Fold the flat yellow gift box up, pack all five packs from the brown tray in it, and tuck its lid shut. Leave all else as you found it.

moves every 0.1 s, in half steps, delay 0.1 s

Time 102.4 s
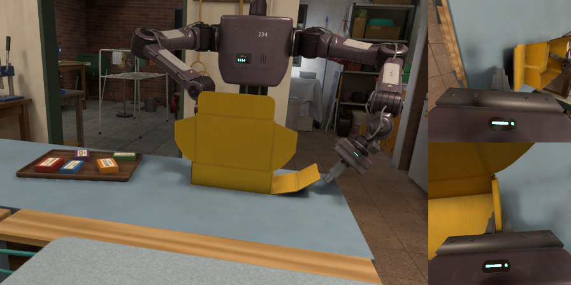C515 R491597501491590457402499520009e437497559 L588590483436577497426440530000e655497548

L444480509504500507500e495494495
L441466510500500506500
L447458511497500503500
L449452510494500502500
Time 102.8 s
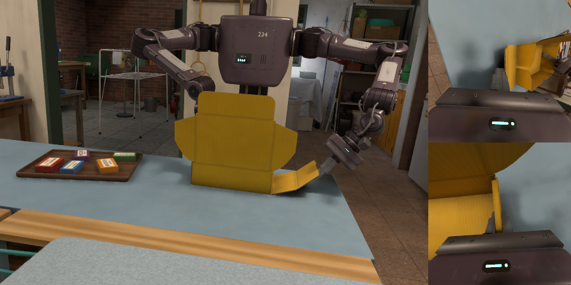C515 R491597501491590457402499520010e437497559 L578584485433575497428437529000e655495548

L446452509492500500500
L438456509492500500500
L430460511490500503540
L425470513488500503540
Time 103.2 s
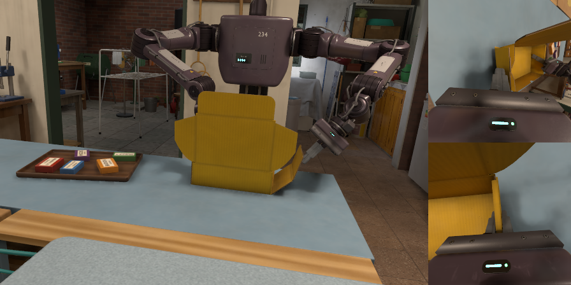C515 R491597501491590457402499520010e437497559 L568575487433574493428438532000e656494548

L428482510488500503540
L454510500490502503540
L478532489490502503540
L481536491488500501540
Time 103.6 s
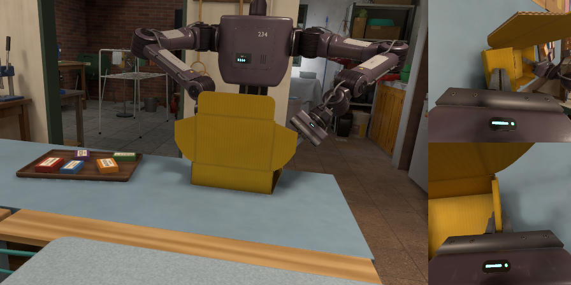C515 R491597501491590457402499520009e437497559 L554572489432572487430440538010e654496546

L472530497484498502537
L469528502482500503500e492510492
L475530507482500503500e492512494
L481536520488500501500e496520501
